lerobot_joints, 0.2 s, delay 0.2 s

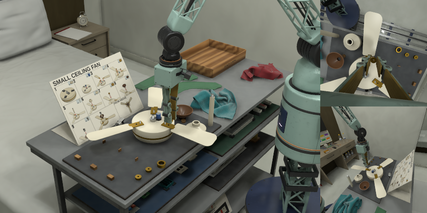R joints -20 35 117 1 29 -131, 658 230 955, -1 1 -100, 49 87 0, 23. Torso joints 148. Base. Camera 627 1719 1885, 4 -86 -51, -100 -5 0
{"j1.pos": -19.9, "j2.pos": 34.6, "j3.pos": 116.9, "j4.pos": 0.9, "j5.pos": 28.8, "j6.pos": -131.2, "grip.pos": 13, "t1.pos": 148.3, "forward.pos": 0.0, "left.pos": 0.0, "turn_left.pos": 0.0}

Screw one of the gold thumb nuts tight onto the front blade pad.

{"j1.pos": -16.8, "j2.pos": 35.6, "j3.pos": 116.4, "j4.pos": -0.7, "j5.pos": 28.1, "j6.pos": -160.2, "grip.pos": 5, "t1.pos": 148.3, "forward.pos": 0.0, "left.pos": 0.1, "turn_left.pos": 0.0}
